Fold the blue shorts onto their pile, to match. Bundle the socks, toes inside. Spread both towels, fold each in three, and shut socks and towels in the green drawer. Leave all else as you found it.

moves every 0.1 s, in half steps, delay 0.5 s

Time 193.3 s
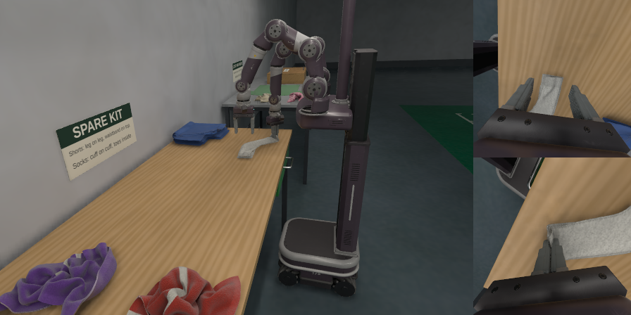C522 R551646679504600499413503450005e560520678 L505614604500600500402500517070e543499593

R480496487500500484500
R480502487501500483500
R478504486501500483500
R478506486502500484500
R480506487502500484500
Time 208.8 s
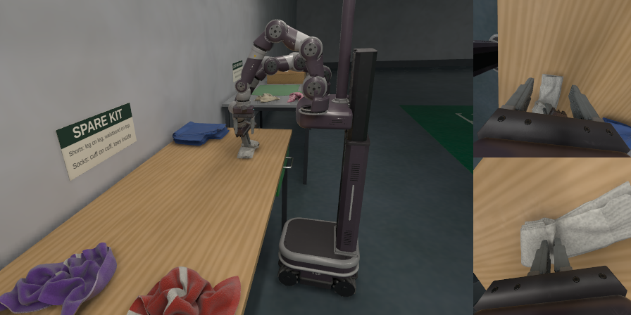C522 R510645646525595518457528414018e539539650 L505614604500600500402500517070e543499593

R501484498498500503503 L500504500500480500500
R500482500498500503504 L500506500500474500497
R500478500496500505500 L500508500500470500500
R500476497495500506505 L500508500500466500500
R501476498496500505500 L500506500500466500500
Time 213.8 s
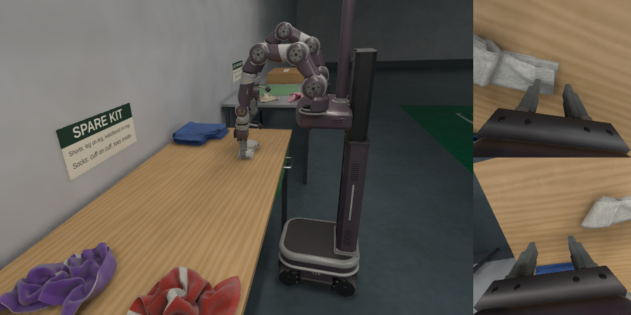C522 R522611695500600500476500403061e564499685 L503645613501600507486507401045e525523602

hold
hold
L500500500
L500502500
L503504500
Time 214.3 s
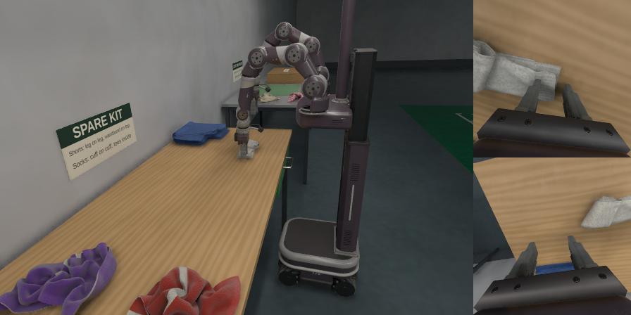C522 R522611695500600500476500403061e564499685 L504649614501600507486507401045e525525602

L503504500
L503504500
hold
L502502501
L502502501500500500493
L502502504
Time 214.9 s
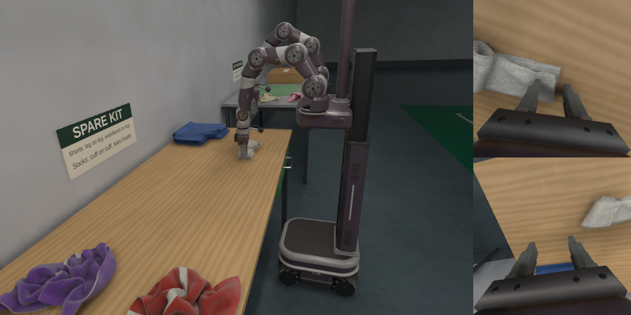C522 R522611695500600500476500403061e564499685 L504649614501600507486507401045e524526603

L503500505500500500492
L502500507
L502500507500500500493
L502500507
L504502508502500501493
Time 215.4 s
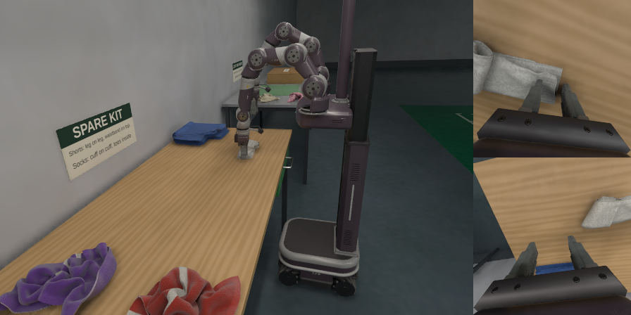C522 R522611695500600500476500403061e564499685 L504650614501600507486507401038e524527603

L503502510
L504502508500500500492
L502502504500500500492
L502502501500500500495
hold
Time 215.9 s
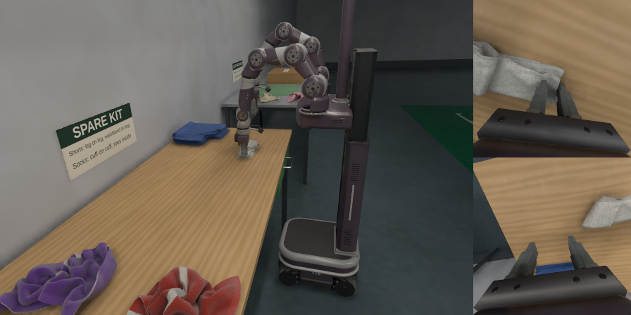C522 R522611695500600500476500403061e564499685 L504650616501600507486507401017e525527604

hold
hold
hold
L502498501497498500500
L503490502494498501500
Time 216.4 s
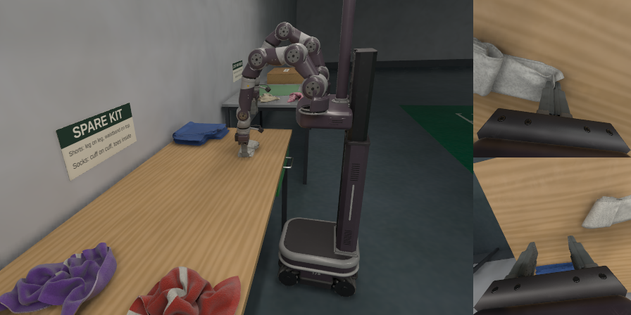C522 R522611695500600500476500403061e564499685 L504650618501600507486507401004e525527605

L503482505492500501500
L502476507492500501500
L504474508492500501500
L506472512490502500500
L505472517491502498500
L505474519492502497500
L506476518494504495500
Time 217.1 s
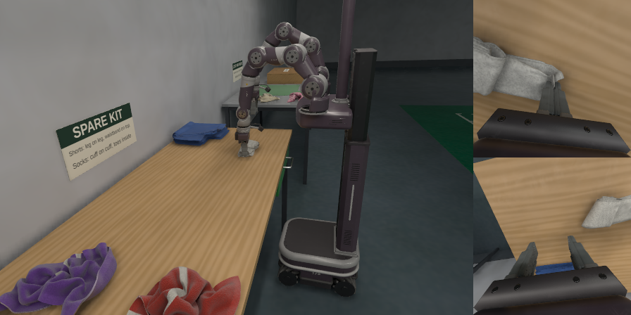C522 R522611695500600500476500403061e564499685 L504647619501600503486503401004e525523608

L505478517495504496500
L503480512497502498500
L504486508497500498500
hold
hold
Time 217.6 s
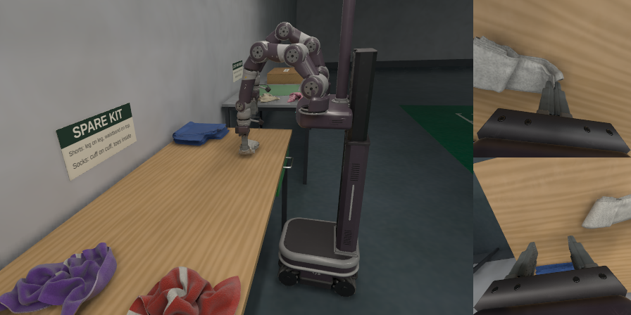C522 R522611695500600500476500403061e564499685 L505641622502600495485495401004e529519613

L501498498
hold
L502498501
R503498505 L503496505499502502500
R509496512 L506492512497504500500
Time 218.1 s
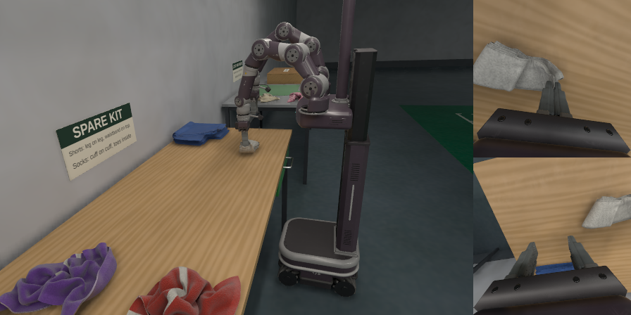C522 R522611695500600500476500403061e564499685 L506637625504600492483493402004e530517614

R512494520 L507488521496504499500
R513494525 L507486526494504501500
R515494530 L508484529494506501500
R518492532 L509484530494508501500
R519492530 L511484531494508501500
R518492529 L511484531494506501500
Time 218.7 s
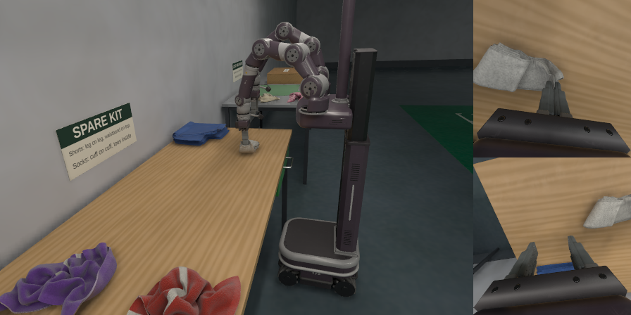C522 R523610697500600500476500403061e565499686 L506636628504599490481491402004e531517616

R516492528 L511492531494504501500
R515492527 L511502531492504501500
R514492524 L511508531490506503500
R514492524 L511508531490506503500
R516492522 L511508531490504503500
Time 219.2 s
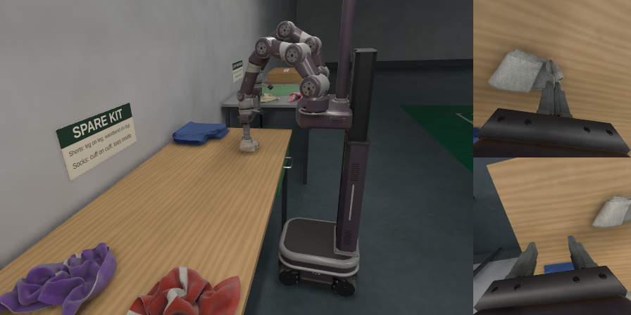C522 R528609706500600500476499403061e568498690 L509632636502599485476486404004e535516622

R516490522 L511508531492504504500
R512490520 L511510529491506505500
R509490517 L512514527491506505500
R508490516 L511520524491504505500
R506490515 L510522523491504505500
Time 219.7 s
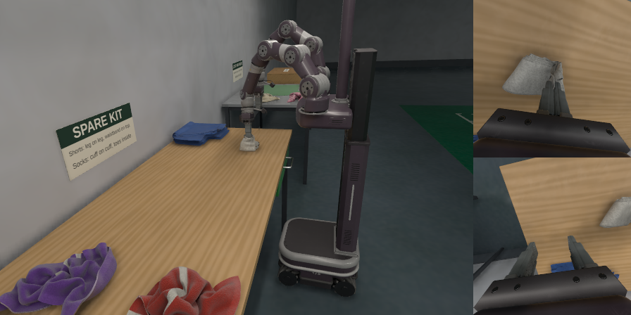C522 R531607713500600500476499403061e571497693 L511634645500597476472477407004e538521630

R503492512 L510520520492506507500
R504492511 L508518519492506507500
R504492508 L508516516493504505500
R503494505 L507510511495502503500
L505504504
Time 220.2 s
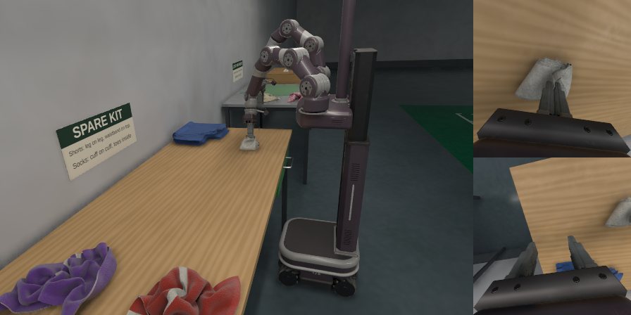C522 R533605718500600500476499403061e573496695 L514638653494594467469467411004e542528639

hold
hold
hold
hold
hold
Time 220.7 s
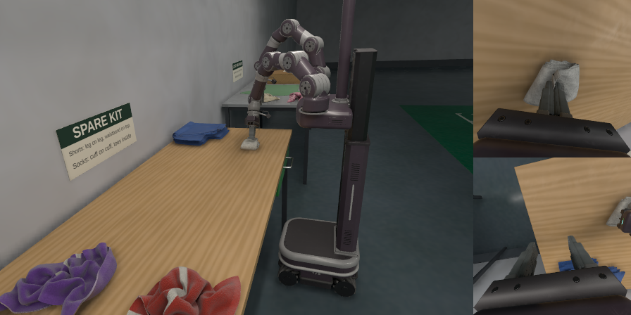C522 R534604721500600500476500403061e574496696 L515642657489592462468461414004e544534643

hold
R501496496
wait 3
L500500500502502501500
L500502503
L503504505
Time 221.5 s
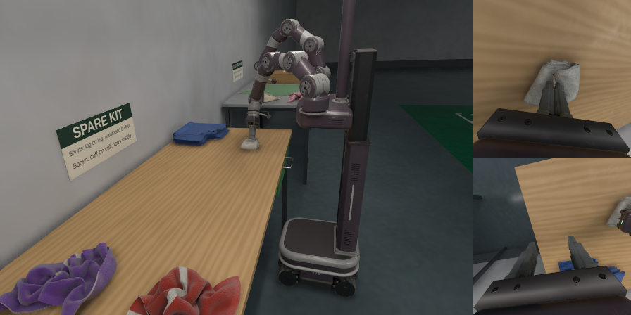C522 R534604721500600500476500403061e574495696 L515642657489592462468461414004e544534643

L504504508503502500500
L504504508504502501500
L504504508504502501500
L503504505
L503502502503500500500
L502500501
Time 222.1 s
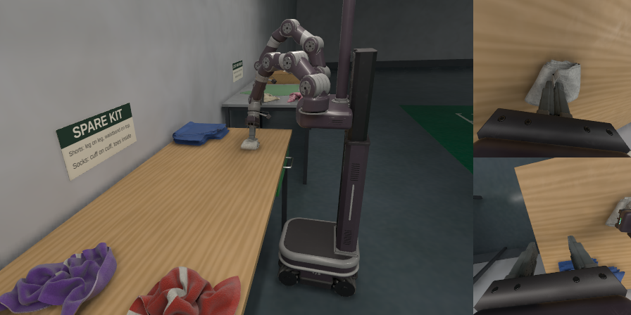C522 R534604721500600500476500403061e574495696 L515643658488592463467461414004e544535644

hold
L501500498
hold
hold
hold
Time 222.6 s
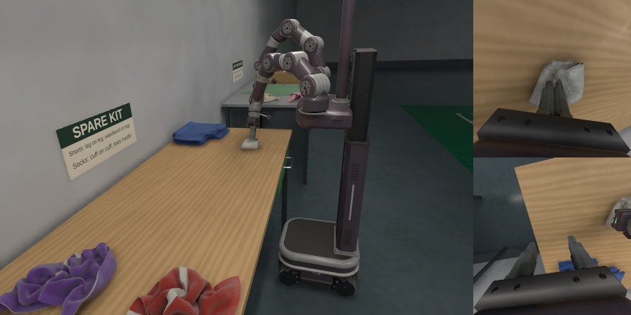C522 R534604721500600500476500403061e574495696 L516644660488593466467464413004e545535644

hold
L501500496
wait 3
L501496498501502498510
L501496498501502498514
L501496498503500500500
L501496498
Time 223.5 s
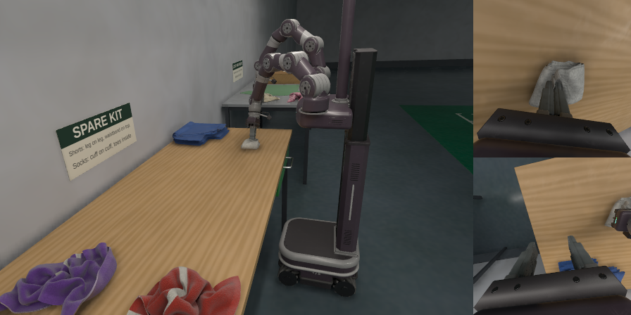C522 R534604721500600500476500403061e574495696 L516644660488593466467464413004e545535644

L501496498
hold
hold
L503498502505500497500
L505496509511500496500
L506494515517500495500
